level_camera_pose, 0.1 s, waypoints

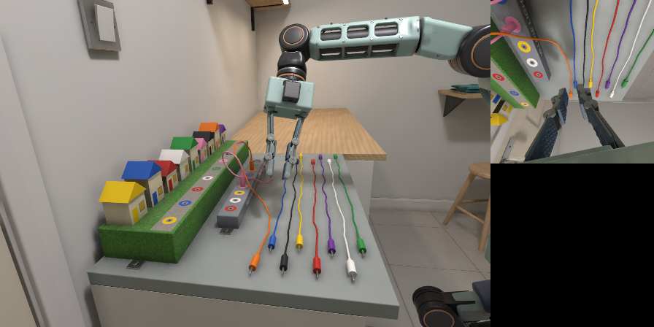R 57 191 547, -20 84 -51, 98 20 -6, 21. Base. Camera 303, -2 31 95, 100 5 0
R514548387480584449598520494021 B500500500

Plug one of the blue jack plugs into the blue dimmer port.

R513554382479576439597509478021
